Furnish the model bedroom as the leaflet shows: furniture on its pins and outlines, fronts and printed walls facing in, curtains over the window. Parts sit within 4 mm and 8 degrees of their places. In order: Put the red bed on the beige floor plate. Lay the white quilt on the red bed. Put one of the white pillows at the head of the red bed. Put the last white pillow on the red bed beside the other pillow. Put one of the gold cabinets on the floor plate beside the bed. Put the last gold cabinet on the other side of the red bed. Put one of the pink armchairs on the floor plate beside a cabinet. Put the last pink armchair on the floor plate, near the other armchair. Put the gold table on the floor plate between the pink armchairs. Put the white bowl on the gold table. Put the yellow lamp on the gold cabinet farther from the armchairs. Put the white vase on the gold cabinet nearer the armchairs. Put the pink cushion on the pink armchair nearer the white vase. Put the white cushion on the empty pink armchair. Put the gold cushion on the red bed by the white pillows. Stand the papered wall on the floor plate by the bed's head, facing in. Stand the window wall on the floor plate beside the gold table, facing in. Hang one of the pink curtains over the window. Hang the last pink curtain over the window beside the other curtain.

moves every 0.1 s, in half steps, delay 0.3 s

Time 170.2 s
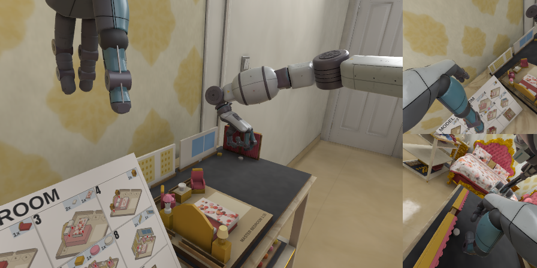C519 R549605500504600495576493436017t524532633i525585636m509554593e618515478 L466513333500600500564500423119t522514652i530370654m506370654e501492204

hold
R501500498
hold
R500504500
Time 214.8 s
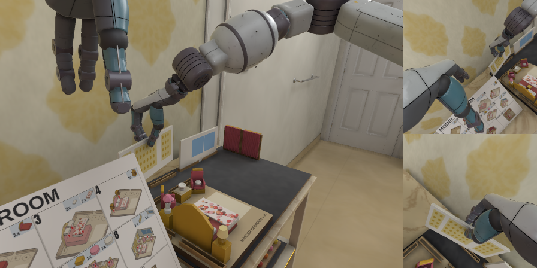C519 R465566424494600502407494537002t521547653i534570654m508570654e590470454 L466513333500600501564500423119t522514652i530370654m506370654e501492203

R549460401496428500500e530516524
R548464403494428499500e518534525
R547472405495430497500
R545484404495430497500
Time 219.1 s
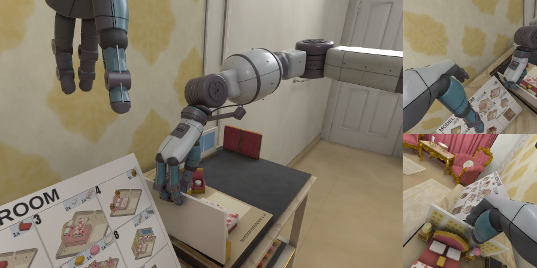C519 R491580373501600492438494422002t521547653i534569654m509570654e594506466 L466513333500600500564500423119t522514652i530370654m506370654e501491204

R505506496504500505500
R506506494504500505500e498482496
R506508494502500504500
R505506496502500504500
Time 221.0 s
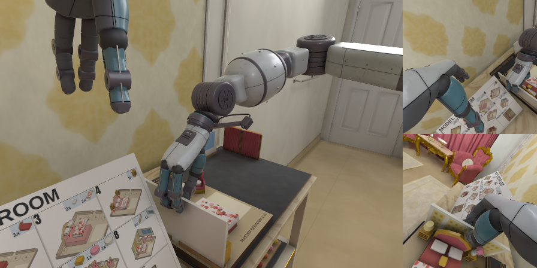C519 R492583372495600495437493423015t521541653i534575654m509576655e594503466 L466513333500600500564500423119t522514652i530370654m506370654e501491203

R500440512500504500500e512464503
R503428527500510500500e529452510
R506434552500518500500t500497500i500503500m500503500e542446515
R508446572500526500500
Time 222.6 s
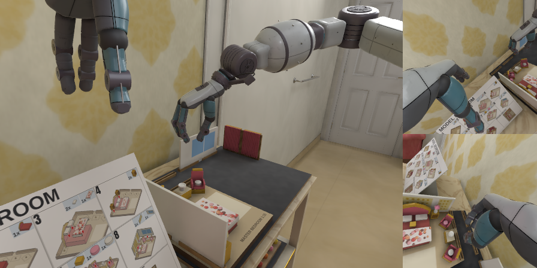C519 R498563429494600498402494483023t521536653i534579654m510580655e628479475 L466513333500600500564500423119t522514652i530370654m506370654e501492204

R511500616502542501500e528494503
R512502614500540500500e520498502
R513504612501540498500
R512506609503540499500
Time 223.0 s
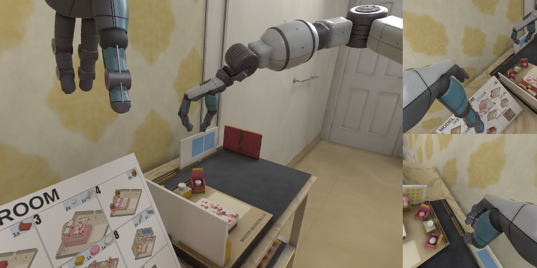C519 R500563452494600500401494512023t521536653i534579654m510580655e636479477 L466513333500600501564500423119t522514652i530370654m506370654e501491204

R510514606503540499500
R508522600503536499500e496510502
R509534591501532498500e494514503
R508546577500528500500e488522505
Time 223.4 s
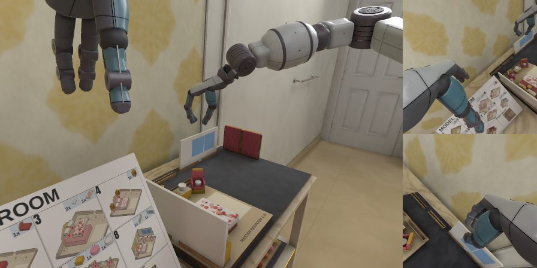C519 R503563474495600502408494539023t521536653i534579654m510580655e640479478 L466513333500600500564500423119t522514652i530370654m506370654e501491204

R505556559502522501500
R504562537503514499500
R501548517503508499500
R500526504
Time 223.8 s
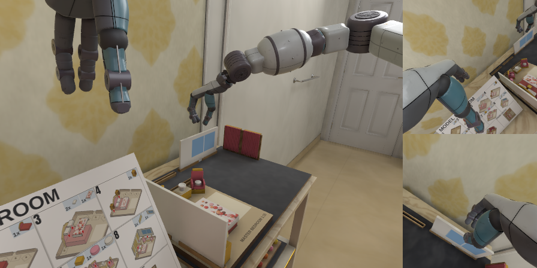C519 R505571492495600502419495558023t521536653i534579654m510580655e640483479 L466513333500600500564500423119t522514652i530370654m506370654e501491204

hold
hold
hold
R501514498500498500500
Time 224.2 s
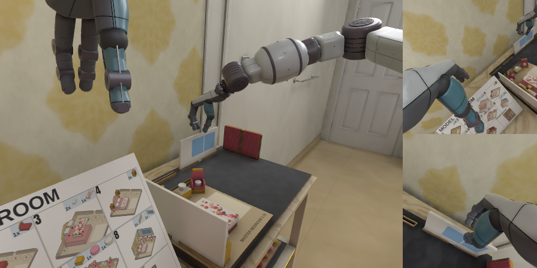C519 R505579496496600503422495563023t521536653i534579654m510580655e638488480 L466513333500600500564500423119t522514652i530370654m506370654e501492204

R499528497e495510501
R501538498e490512501
R498534499
R500534500
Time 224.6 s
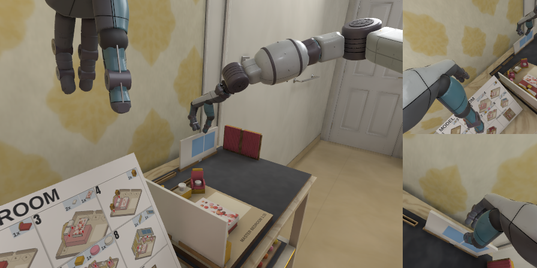C519 R505580495496600503422494562023t521536653i534579654m510580655e638488480 L466513333500600500564500423119t522514652i530370654m506370654e501492204

R500528500
R502520501
hold
R500500500
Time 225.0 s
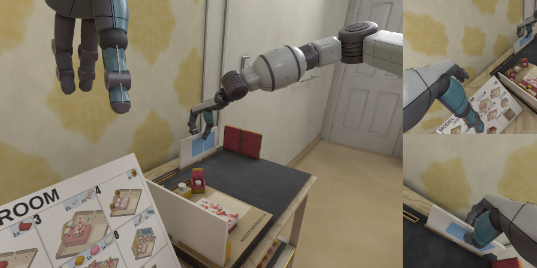C519 R505587495496600503422494562023t521536653i534579654m510580655e636492480 L466513333500600500564500423119t522514652i530370654m506370654e501492204

Rt500501500i500499500m500498499
Rt500504500i500496500m500494499
Rm500495500
Rt500504500i500495500m500496500
Rt500503500i500495500m500496500
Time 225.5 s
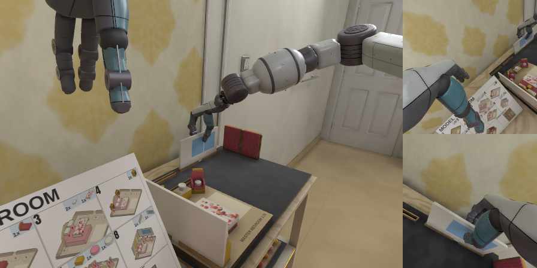C519 R505589495496600503422494562022t521537653i534579654m509579655e636493480 L466513333500600500564500423119t522514652i530370654m506370654e501492204

Rt500503500i500495500m500495500
Rt500503500i500495500
Rt500503500i500495500m500495500
Rt500503500i500495500m500495500
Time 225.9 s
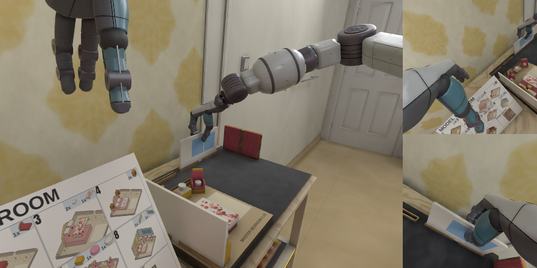C519 R505589495496600503422494562012t521541653i534574655m510573654e636493480 L466513333500600500564500423119t522514652i530370654m506370654e501492204

Rt501500500i500499500m499500500
Rt501508497i499497498m499498498
Rt502516495i498494497m499495497
Rt502520493i498491496m499492495
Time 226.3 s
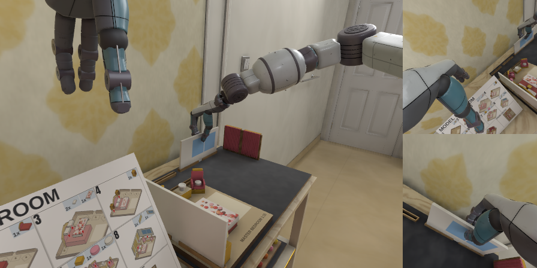C519 R505589495496600503422494562005t521543653i534568655m510568655e636493480 L466513333500600500564500423119t522514652i530370654m506370654e501492204

Rt502518494m499492496
Rm499491496
hold
Ri498491497
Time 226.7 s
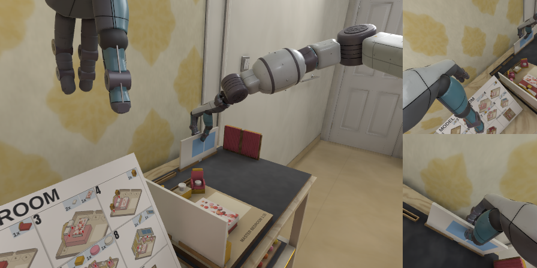C519 R505589495496600503422494562003t521545652i534568654m509568654e636493480 L466513333500600500564500423119t522514652i530370654m506370654e501492204

hold
R500486500
R501462498
R494442483e506466494
R484436456e490458489
R473448428e475464488
R468466409497500501500e469478489
R462480399e457480486
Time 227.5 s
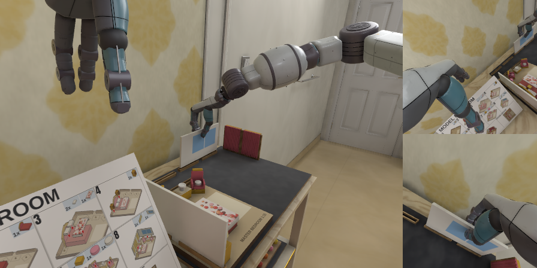C519 R505583495495600503422494562003t521545652i534568654m509568654e637490480 L466513333500600500564500423119t522514652i530370654m506370654e501492204

R463486394497500501500e449482484
R462486392497500501500e441486482
R463490390496500500500e442486480
R460488391e441488479
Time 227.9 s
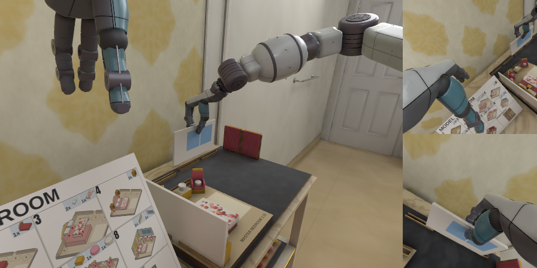C519 R499575478495600502422494562003t521545652i534568654m509568654e631485478 L466513333500600500564500423119t522514652i530370654m506370654e501492204

R460490391496498500500e434492475
R462488392e436492474
R464494393e432490469
R464498395497500501500t501518494e431492467
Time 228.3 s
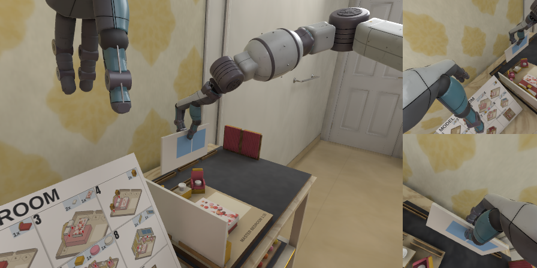C519 R491573455495600500422495562003t521545652i534568654m509568654e620482474 L466514333500600500564500423119t522514652i530370654m506370654e501492204

R465510403e431500467
R473526424497500501500
R482536452
R493532480
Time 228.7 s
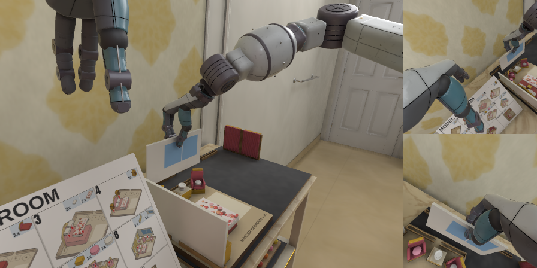C519 R483571434494600499421496562003t521545652i534568654m509568654e606480468 L466513333500600500564500423119t522514652i530370654m506370654e501492204

R500516496
hold
R500498500
hold
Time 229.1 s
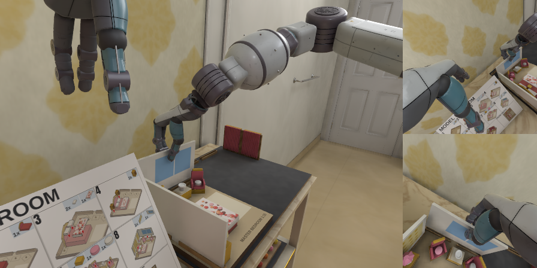C519 R479578422494600498421497562003t521545653i534568654m509568654e597484464 L466514333500600500564500423119t522514652i530370654m506370654e501492204

hold
hold
R500502500502502501500
R500504500
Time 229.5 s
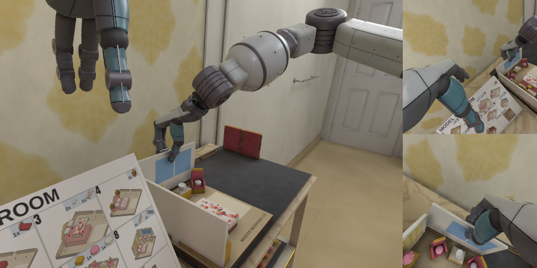C519 R479578422494600498421497562003t521545653i534568654m509568654e597484464 L466513333500600500564500423119t522514652i530370654m506370654e501492204

R500504500
hold
hold
hold
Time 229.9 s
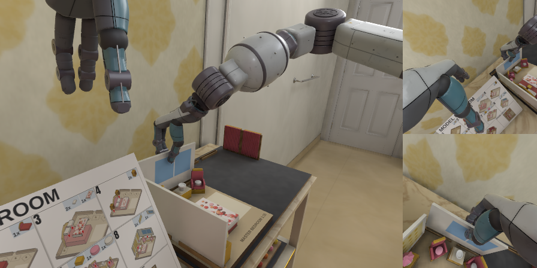C519 R479579422494600498422496562003t521545653i534568654m509568654e597485464 L466513333500600500564500423119t522514652i530370654m506370654e501492204

R498500499
R498502499
R499504497
R501506498
R500506500
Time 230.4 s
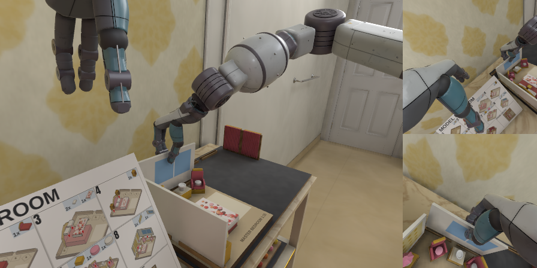C519 R479579422494600498422496562003t521545653i534568654m509568654e597485464 L466513333500600500564500423119t522514652i530370654m506370654e501492204

R500506500e497500498
R500506500e497500498
R500506500e498500499
R500508500e501506503
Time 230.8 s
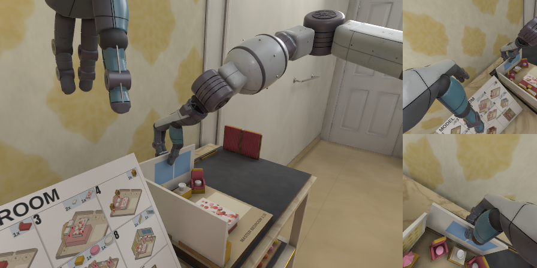C519 R479580422494600498422496562003t521545653i534568654m509568654e596486464 L466513333500600500564500423119t522514652i530370654m506370654e501492204

R500508500e501506503
R501506503499502502500e500502500 Le500502500
R505508503
R503504502502500501500
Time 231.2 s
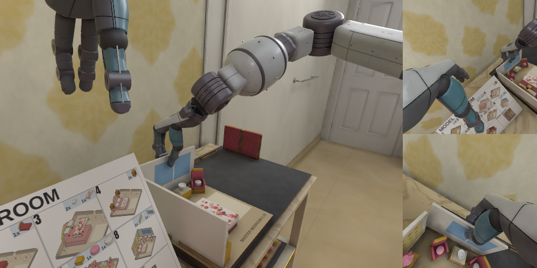C519 R479582422494600498422496562003t521545653i534568654m509568654e596486464 L466513333500600500564500423119t522514652i530370654m506370654e501491204

R502500501503500499500
R499504497504500498500
R496506495504500498500t500517494i498490496m500492496
R494508494505500496500
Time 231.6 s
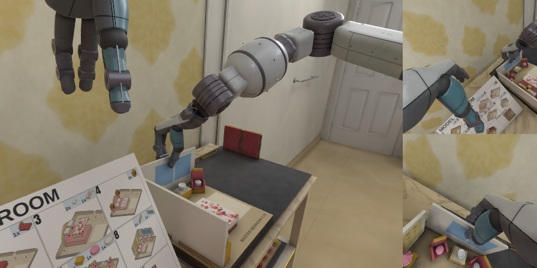C519 R479583423493600499422495563003t521545653i534568654m509568654e596487464 L466513333500600500564500423119t522514652i530370654m506370654e501492204

R494508494505500496500
R496504495
R499502497
hold
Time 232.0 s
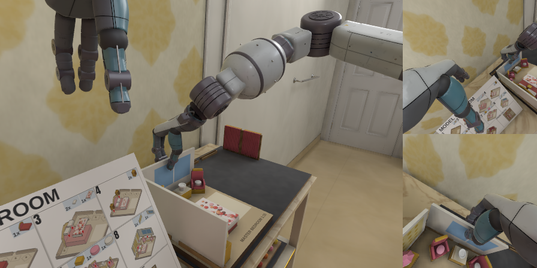C519 R479584422495600502422495563003t521545653i534568654m510568654e593487463 L466513333500600500564500423119t522514652i530370654m506370654e501492204

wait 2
Rt500509497i499495498m499496498
Rt501500500i500499500m500499500
Rt500499500i500501500m500501500
Ri500501500
Rt500500499i500501500m500501500
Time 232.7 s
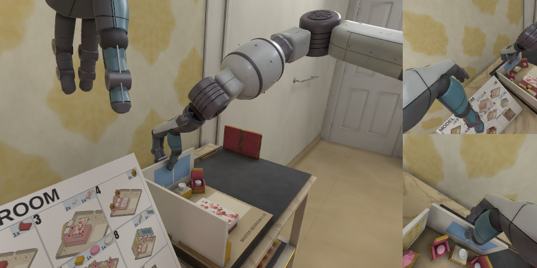C519 R479585422496600503422495563003t521544653i534568654m509568654e592487462 L466513333500600500564500423119t522514652i530370654m506370654e501492204

Rt500499500i500502500m500501500
R500502500t500496500i500505500m500505500
Rt500496500
Rt500497500i500504500m500504500
Rt500499500i500503500m500503500
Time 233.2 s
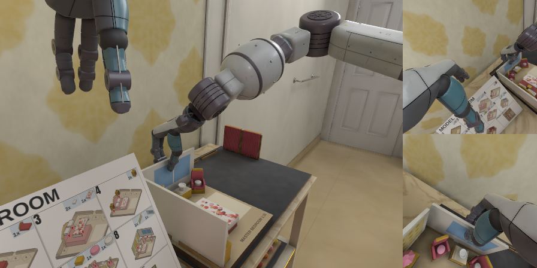C519 R478585421496600502422495563008t521542653i534570655m510570654e592487462 L466513333500600500564500423119t522514652i530370654m506370654e501492204

R500486500t500501500
R500462500
R504438505500498500500t500497500i499505500m499505500e519460500
R513426513500494500500t500493500i499508500m499508500e533448503
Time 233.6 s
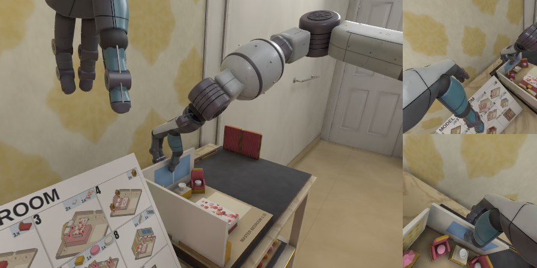C519 R479585421496600502422495563016t521539653i534575654m510575654e592487462 L466513333500600500564500423119t522514652i530370654m506370654e501492204

R528428528500486500500
R544440547500476500500
R557456564500468500500e606480544
R567468575498464499500e617490546
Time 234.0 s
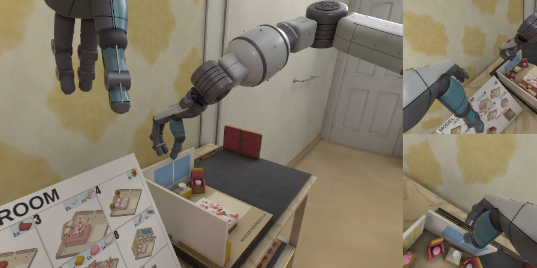C519 R480573423495600503421495560026t521535653i533581654m509581654e596480462 L466513333500600501564500423119t522514652i530370654m506370654e501492204

R574482579498462499500t501500501e625496544
R577490582498460499500
R578496583500458500500
R580500584498458499500e621518527
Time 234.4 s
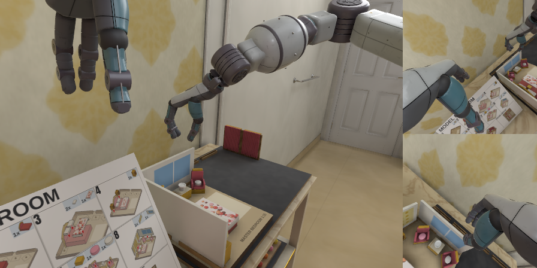C519 R492564436495600502409495541031t521532653i533584654m509584654e615475470 L466513333500600501564500423119t522514652i530370654m506370654e501491204

R580504584498458499500e615522521
R577502585498460499500
R575500581498460499500e601570522
R577504585498460499500e594590521
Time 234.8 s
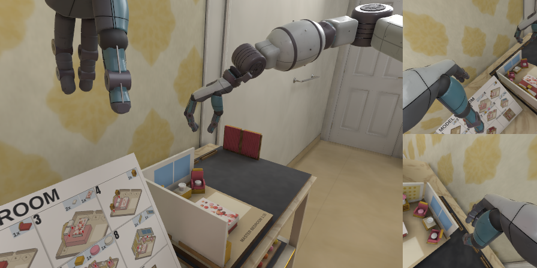C519 R508563452495600501401495514031t522533653i533584654m509584654e640477477 L466513333500600501564500423119t522514652i530370654m506370654e502492203

R581508587498458499500
R583506588498456499500
R582504585499456497500e552560503
R580504584499456497500e539544500
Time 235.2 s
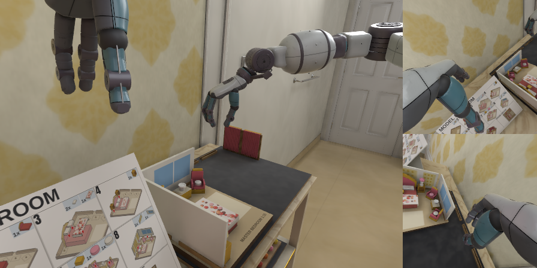C519 R523563468495600499401495485031t522533653i533584654m509584654e661489481 L466513333500600501564500423119t522514652i530370654m506370654e502492203

R578506583499458497500e528538500
R578514583499458497500e518536501 Le496506502
R575514581499460497500e506528501
R570518578498462499500e500518500
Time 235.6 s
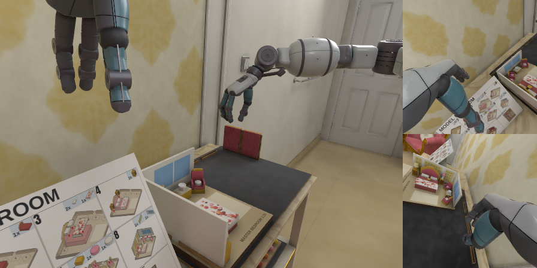C519 R539563485495600498410495456031t522533653i533584654m509584654e673501482 L466513333500600501564500423119t522514652i530370654m506370654e502491203

R567538567499466497500
R555546560501470498500
R544560547500474496500
R528564531500484496500
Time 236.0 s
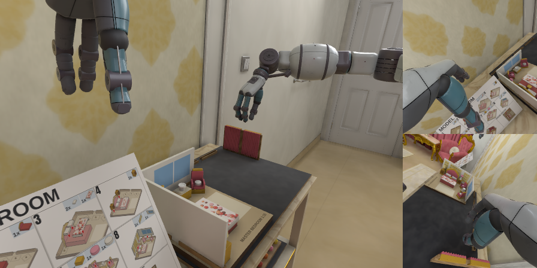C519 R554567501495600496425494434031t522533653i533584654m509584654e676508482 L466513333500600500564500423119t522514652i530370654m506370654e501492204

R514554515499492497500e486516504
R506532506501496498500
R502510501
hold
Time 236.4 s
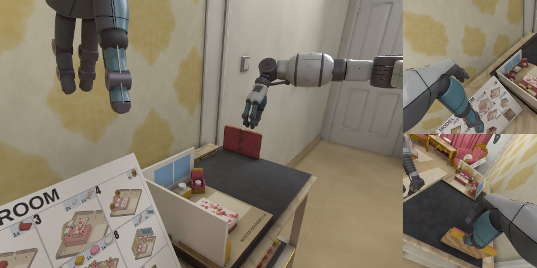C519 R562578510496600496436494423031t522533653i533584654m509584654e675514482 L466513333500600500564500423119t522514652i530370654m506370654e501492204

hold
hold
hold
hold
